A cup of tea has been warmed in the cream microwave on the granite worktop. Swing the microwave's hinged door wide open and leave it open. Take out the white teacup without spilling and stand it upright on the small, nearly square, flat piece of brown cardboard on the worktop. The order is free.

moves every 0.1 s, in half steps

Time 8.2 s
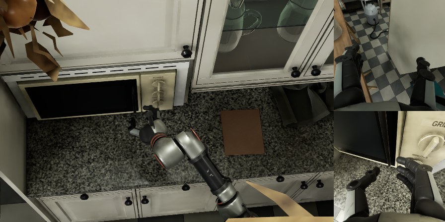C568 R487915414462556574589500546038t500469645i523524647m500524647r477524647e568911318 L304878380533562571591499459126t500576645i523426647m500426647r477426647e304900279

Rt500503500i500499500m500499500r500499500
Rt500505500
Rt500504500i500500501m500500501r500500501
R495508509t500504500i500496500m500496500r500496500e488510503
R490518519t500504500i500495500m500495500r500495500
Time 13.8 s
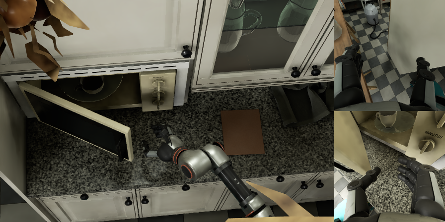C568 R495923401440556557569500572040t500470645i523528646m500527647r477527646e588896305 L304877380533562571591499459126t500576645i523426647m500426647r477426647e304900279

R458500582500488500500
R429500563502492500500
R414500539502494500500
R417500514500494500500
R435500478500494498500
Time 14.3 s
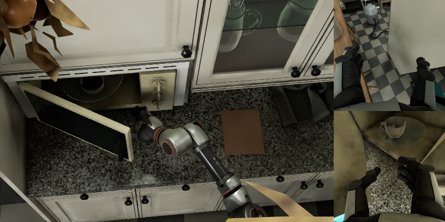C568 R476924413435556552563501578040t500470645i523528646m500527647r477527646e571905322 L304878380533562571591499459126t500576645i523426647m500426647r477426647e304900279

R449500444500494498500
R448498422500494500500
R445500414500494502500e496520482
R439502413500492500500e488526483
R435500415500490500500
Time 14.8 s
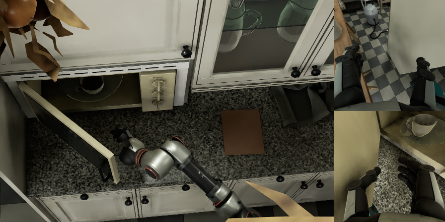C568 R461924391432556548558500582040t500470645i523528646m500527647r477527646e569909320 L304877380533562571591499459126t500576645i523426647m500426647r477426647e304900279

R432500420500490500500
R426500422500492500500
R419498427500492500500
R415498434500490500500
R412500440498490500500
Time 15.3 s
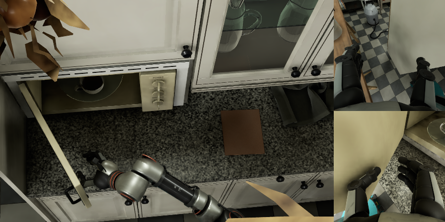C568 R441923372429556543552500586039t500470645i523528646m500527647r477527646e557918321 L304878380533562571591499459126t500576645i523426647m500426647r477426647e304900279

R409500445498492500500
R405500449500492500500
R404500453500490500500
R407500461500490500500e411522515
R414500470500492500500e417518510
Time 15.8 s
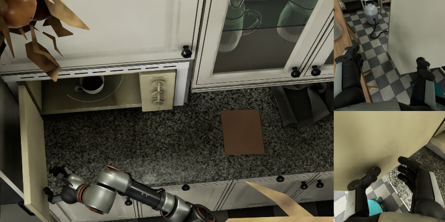C568 R413924358425556536544500590039t500471645i523528646m500527647r477527646e534925325 L304878380533562571591499459126t500576645i523426647m500426647r477426647e304900279

R435498482500494500500e436510508
R458498489500496500500
R481500494
hold
hold
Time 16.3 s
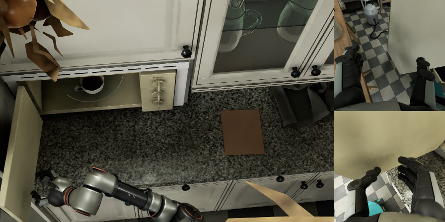C568 R405923356424556534541500591039t500471645i523528646m500527647r477527646e524927327 L304878380533562571591499459126t500576645i523426647m500426647r477426647e304900279

hold
R502500502m500501500r500501500
R513500510500504500500t500494500i500506500m500506500r500507500
R529498523500510500500t500488500i500511500m500512500r500512500
R547498539500518500500t500483500i500516500m500516500r500517500
R563498553500526500500t500481500i500518500m500519500r500518500
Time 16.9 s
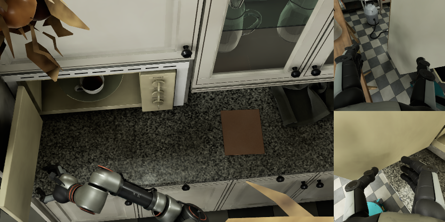C568 R411923361427556540548500588057t500462645i523537647m500537647r477537647e528927326 L304878380533562571591499459126t500576645i523426647m500426647r477426647e304900279

R574496559500528500500t500480500i500519500m500519500r500519500
R579496565500530500500t500482500i500517500m500517500r500517500
R579496565500530500500e535498488
R577496565500530500500e531498486
R577494565500530500500
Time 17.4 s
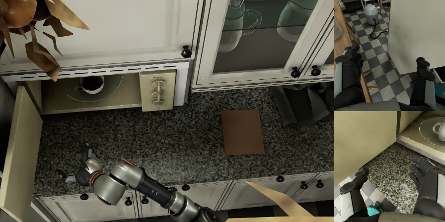C568 R432922379441556558570501571100t500441646i523558647m500558647r477559647e539926323 L304878380533562571591499459126t500576645i523426647m500426647r477426647e304900279

R579496565502532498500
R577496565502532498500
R575496567500530500500
R567498572500530500500
R558500580500528500500e497496508
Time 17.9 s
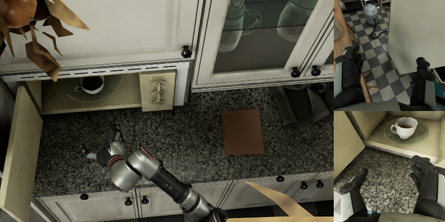C568 R454921398460556573588500548102t500439645i523559647m500559647r477559647e546923323 L304878380533562571591499459126t500576645i523426647m500426647r477426647e304900279

R539504590500524500500e480496519
R520506598502522498500
R498510595502516498500
R480512587500508500500e459478545
R474510568500504500500e469474542
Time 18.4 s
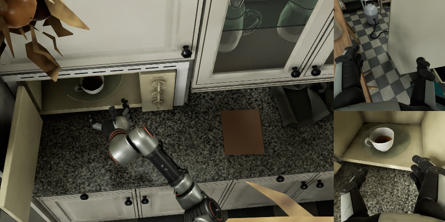C568 R459923421473556578594500533102t500439645i523559647m500559647r477559647e538919332 L304878380533562571591499459126t500576645i523426647m500426647r477426647e304900279

R477506545e478480531
R485502522e488490516
hold
hold
hold
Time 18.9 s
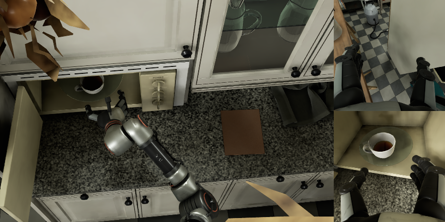C568 R455924430474556578595500532102t500439645i523559647m500559647r477559647e535916336 L304877380533562571591499459126t500576645i523426647m500426647r477426647e304900279

R493506511
R487512524e488490514
R478518537e481482523
R471520546e473478527
R472518548e467480526
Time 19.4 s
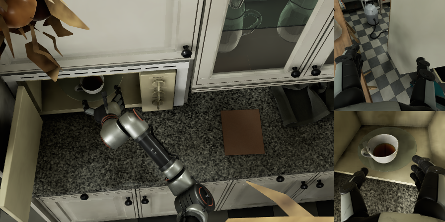C568 R450928438474556578595500532102t500439645i523559647m500559647r477559647e530913341 L304878380533562571591499459126t500576645i523426647m500426647r477426647e304900279

R473512546e464482522
R477508539
R480504533
R483502528
R487502526
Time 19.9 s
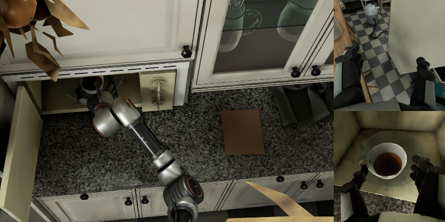C568 R444930448474556578595500532102t500439645i523559647m500559647r477559647e521908346 L304878380533562571591499459126t500576645i523426647m500426647r477426647e304900279

R487500524
R490502519500498500500
R495500511500486500500
R500500504500474500500t500503500i500497500m500498500r500498500
R504500501500474500500t500509500i500492500m500493500r500492500
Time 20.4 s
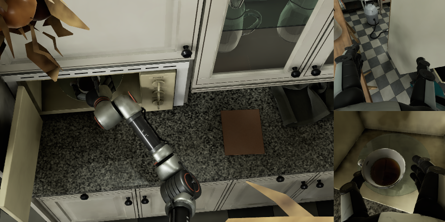C568 R442930452466556575591500541102t500439645i523559647m500559647r477559647e520905349 L304878380533562571591499459126t500576645i523426647m500426647r477426647e304900279

R504500501500480502500t500512500i500488500m500489500r500488500
Rt500498500i500488500m500489500r500488500
Ri500488500m500489500r500488500
Ri500488500m500489500r500488500
Ri500495500m500496500r500495500
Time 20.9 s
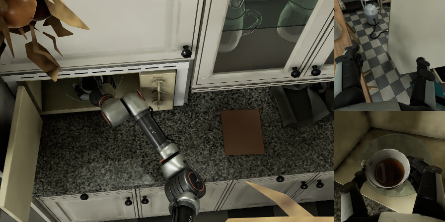C568 R442930452459556572587500549086t500441646i523543647m500544647r477543647e523904349 L304878380533562571591499459126t500576645i523426647m500426647r477426647e304900279

Rt500499499i500502500m500495500r500495500
Rm500495500r500495500
hold
Rm500495500r500495500
Rm500495500r500495500
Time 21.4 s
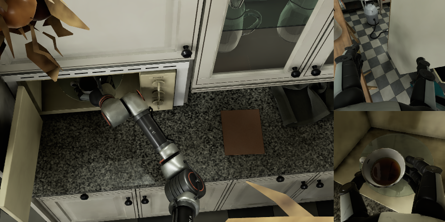C568 R442930452459556572587500549080t500440645i523545647m500537647r477536647e523904349 L304878380533562571591499459126t500576645i523426647m500426647r477426647e304900279

Rm500495500r500495500
Rm500500499r500495500
Rr500495500
Rr500495500
Rr500495500
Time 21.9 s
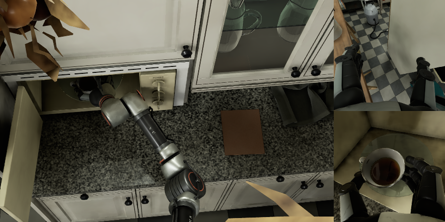C568 R442930452459556572587500549080t500439645i523545647m500537646r477529647e523904349 L304878380533562571591499459126t500576645i523426647m500426647r477426647e304900279

Rr500495500
Rr500495500
Rt500503501r500499500
Rt500516501i500496500m500497500r500497499
Rt500524500i500493500m500493500r500494498
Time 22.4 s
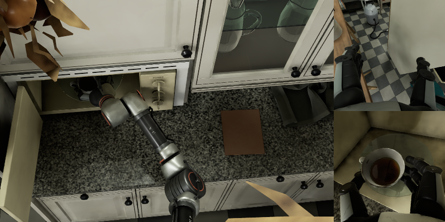C568 R442930452459556572587500549078t500441645i523544647m500537646r477526647e523904349 L304878380533562571591499459126t500576645i523426647m500426647r477426647e304900279

Rt500527499i500490499m500490499r500490497
Rt500523499m500488498r500487496
Rt500522499i500493499m500484497r500483495
hold
Rm500484498
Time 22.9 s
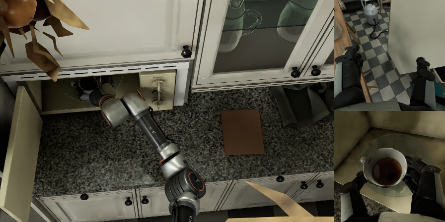C568 R442930452459556572587500549075t500446645i523540646m500538646r477528647e523904349 L304878380533562571591499459126t500576645i523426647m500426647r477426647e304900279

R500498500
R500492500
R500484498
R503478492
R508478485
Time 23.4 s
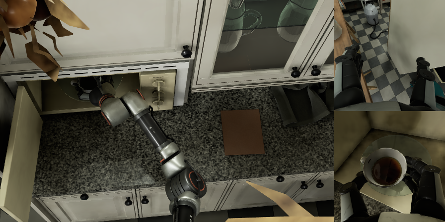C568 R443927452459556572587500549075t500446645i523539646m500538646r477528647e524903349 L304878380533562571591499459126t500576645i523426647m500426647r477426647e304900279

R517484472
R522492463
R518496468
R513498476
R507498489
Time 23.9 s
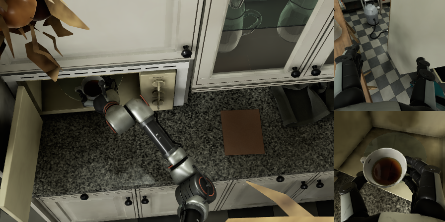C568 R447925444459556572587500549075t500446645i523539646m500538646r477528647e532906346 L304877380533562571591499459126t500576645i523426647m500426647r477426647e304900279

hold
hold
R500498498
R500498498
R502498498
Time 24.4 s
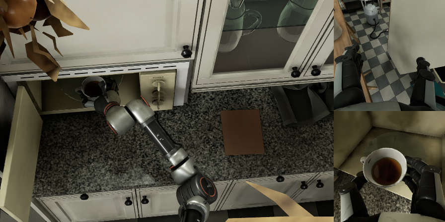C568 R447925443459556572587500549075t500446645i523539646m500538646r477528647e532906346 L304878380533562571591499459126t500576645i523426647m500426647r477426647e304900279

R506498487
R513498474
R523498459
R534496445e544522468
R542496428
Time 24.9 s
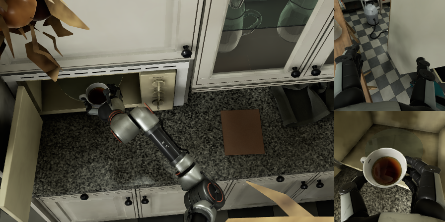C568 R452925435459556572587500549075t500446645i523539646m500538646r477528647e540909341 L304878380533562571591499459126t500576645i523426647m500426647r477426647e304900279

R546498418
R554498413
R560498414500502500500
R567500419500504500500
R576502428500506500500
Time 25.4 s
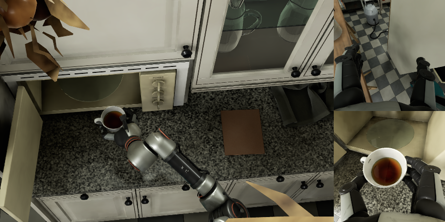C568 R468924412460555573588500548075t500446645i523539646m500538646r477528647e560912326 L304878380533562572591499459126t500576645i523426647m500426647r477426647e304900279

R585506441500510500500
R593508454498512500500
R599510470498516500500
R601512484500518500500
R602514497500520498500
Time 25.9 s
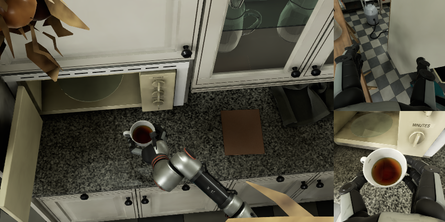C568 R491926401468556577593501538075t500446645i523539646m500538646r477528647e580905309 L304878380533562572591499459126t500576645i523426647m500426647r477426647e304900279

R602514508500522498500
R600516514500522500500
R601516518500522500500
R601514520500522500500
R599514520500522500500
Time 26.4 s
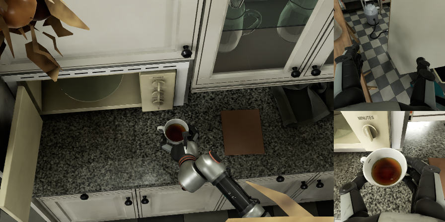C568 R519931404485556582598500518075t500446645i523539646m500538646r477528647e590897299 L304878380533562571591499459126t500576645i523426647m500426647r477426647e304900279

R599516520500524500500
R599516520500524500500
R599514520500522500500
R601514518500522498500
R599516518500522498500
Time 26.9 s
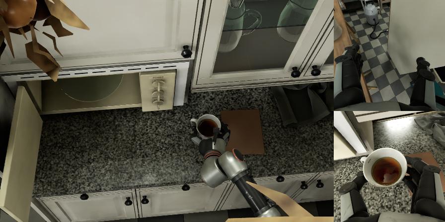C568 R550936411504556583600500495075t500446645i523539646m500538646r477528647e595891294 L304878380533562571591499459126t500576645i523426647m500426647r477426647e304900279

R599514520500522500500
R595516519500522500500
R591520517500520498500
R572528515500514500500
R552538510500510500500
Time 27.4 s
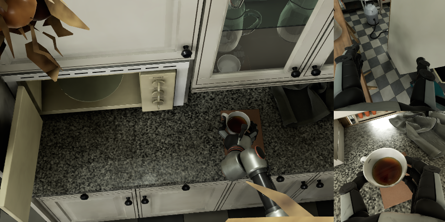C568 R576942416519556580597500477075t500446645i523539646m500538646r477528647e595890293 L304878380533562571591499459126t500576645i523426647m500426647r477426647e304900279

R533544506
R521542504
R510532501
R502524500
hold
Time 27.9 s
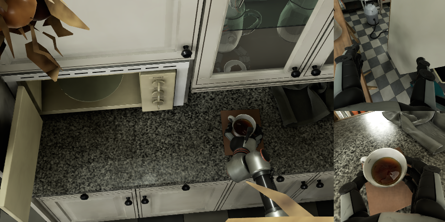C568 R581952417521556580597500475075t500446645i523539646m500538646r477528647e593894294 L304878380533562571591499459126t500576645i523426647m500426647r477426647e304900279

R500502498
hold
R500500500
hold
Rt500516500i500496500m500489499r500489498
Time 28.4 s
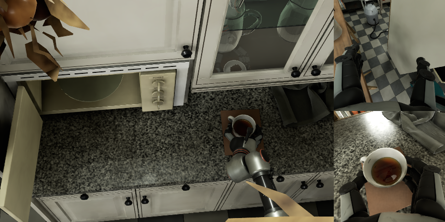C568 R581952417521556580597500475075t500446645i523539646m500538646r477527647e593895293 L304878380533562571591499459126t500576645i523426647m500426647r477426647e304900279

Rt500505500i500499500m500497500r500497499
Rt500499500i500501500m500501500r500501500
Rt500499500i500502500m500501500r500501500
Rt500498500i500502500m500502500r500502500
Rt500498500i500503500m500502500r500502500
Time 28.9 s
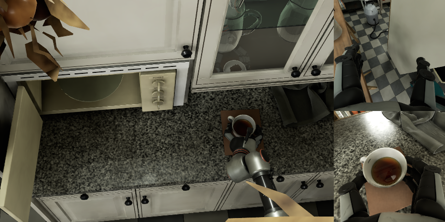C568 R581952417521556580597500475079t500443644i523541646m500540646r477530647e593895293 L304878380533562571591499459126t500576645i523426647m500426647r477426647e304900279

Rt500495500i500508500m500509500r500509500
Rt500492500i500513500m500514500r500518500
Rt500495500i500511500r500522500
Rt500499500r500518499
Rt500503500r500510499
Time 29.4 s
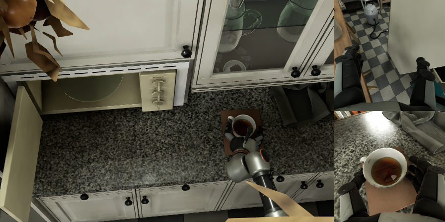C568 R581952417521556580597500475098t500437645i523553646m500553647r477550647e593895294 L304878380533562571591499459126t500576645i523426647m500426647r477426647e304900279

Rt500505500
R500500496t500503500i500502500m500502500r500503500
R496498484t500496500i500507500m500507500r500508500
R492494471i500509500m500509500r500509500
R488488451i500507500m500507500
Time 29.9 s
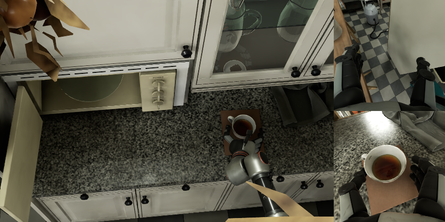C568 R580952413521556580597500475103t500438645i523559647m500559647r477560647e594893291 L304878380533562571591499459126t500576645i523426647m500426647r477426647e304900279

R484480433t500497500
R480470422
R480460420e528444448
R481456430e520452453
R485458445e515458462
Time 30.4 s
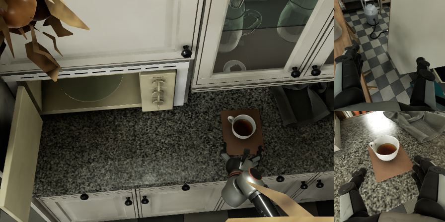C568 R575943393521556580597500475110t500435645i523562647m500562647r477563647e601880278 L304878380533562572591499459126t500576645i523426647m500426647r477426647e304900279

R490466465e508480467
R493476479e500502470
R499488490
hold
hold
